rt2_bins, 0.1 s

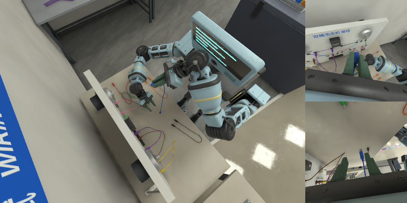R 448 -130 127, -18 64 -75, -96 -27 0, 44. L 460 -82 580, 64 -37 -67, -50 -86 0, 12. Base. Camera 650 163 1133, -22 -31 -93, -80 60 -1

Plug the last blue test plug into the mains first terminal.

0 128 128 128 128 128 128 154 128 128 128 128 128 128 255 128 128 128
